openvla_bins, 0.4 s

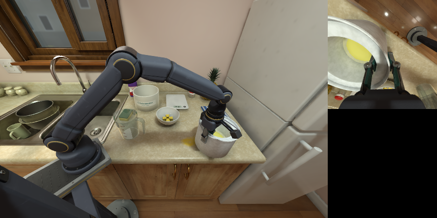R 197 131 500, 5 78 62, -82 39 -42, 27. Camera 511, 0 -80 -60

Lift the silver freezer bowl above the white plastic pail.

133 115 123 123 123 135 0
